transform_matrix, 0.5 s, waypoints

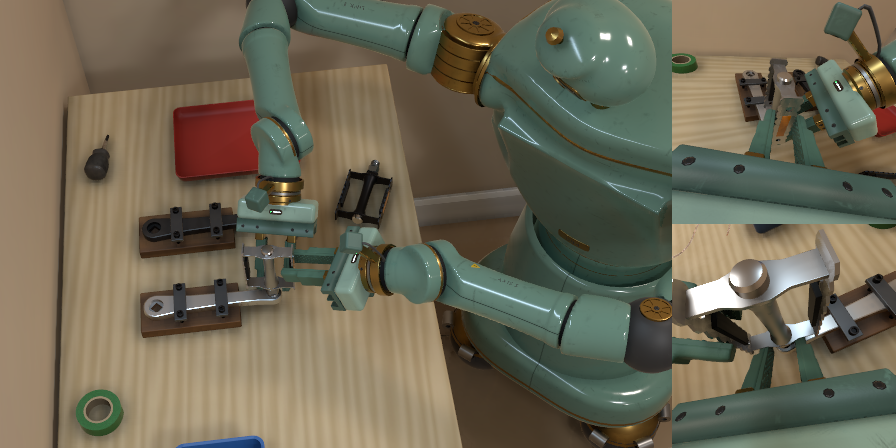R 616 -263 845, 59 36 -72, 53 -85 1, 27. L 605 -228 906, 30 -88 -38, -95 -32 0, 23. Camera 1229 377 2216, -44 -37 -81, -62 78 -2
right matrix: 0.610 0.528 0.591 0.616 0.385 -0.849 0.361 -0.263 0.693 0.007 -0.721 0.845; gripper: 0.027
left matrix: 0.122 -0.947 0.297 0.605 -0.361 -0.321 -0.876 -0.228 0.925 0.000 -0.381 0.906; gripper: 0.023

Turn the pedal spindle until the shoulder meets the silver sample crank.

right matrix: 0.503 0.715 0.486 0.619 0.516 -0.699 0.494 -0.265 0.693 0.002 -0.721 0.846
left matrix: 0.177 -0.895 0.409 0.599 -0.333 -0.445 -0.831 -0.235 0.926 0.011 -0.377 0.907; gripper: 0.020
